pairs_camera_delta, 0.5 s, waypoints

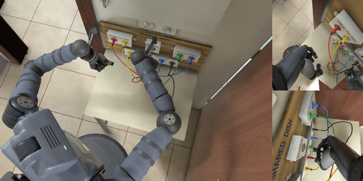R 58 -166 1293, -22 -35 91, 77 51 38, 0, tips 15 39 103, 19 58 108, 7 45 63, -10 44 55, -22 42 51. L -120 -124 1242, 80 39 45, 46 8 -88, 11, tips 18 -29 106, 18 -66 107, 7 -44 74, -10 -41 66, -22 -39 59. Base. Camera 1368, 0 -31 -95

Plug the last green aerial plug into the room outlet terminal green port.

R: position x=+7 y=-16 z=+15 rotation rx=+0.3 ry=+0.6 rz=+0.4 grip=+1 thumb thumb_x=+7 thumb_y=+25 thumb_z=-20 index index_x=+7 index_y=-29 index_z=-24 middle middle_x=+0 middle_y=+0 middle_z=+0 ring ring_x=+0 ring_y=+0 ring_z=+0 little little_x=+0 little_y=+0 little_z=+0 | L: position x=-44 y=-3 z=+38 rotation rx=+0.8 ry=-0.7 rz=+3.8 grip=+1 thumb thumb_x=+1 thumb_y=+0 thumb_z=+0 index index_x=-1 index_y=+0 index_z=+0 middle middle_x=+0 middle_y=+0 middle_z=+0 ring ring_x=+0 ring_y=+0 ring_z=-1 little little_x=+0 little_y=-1 little_z=-1 | base forward=+0 left=+0 turn_left=+0.0
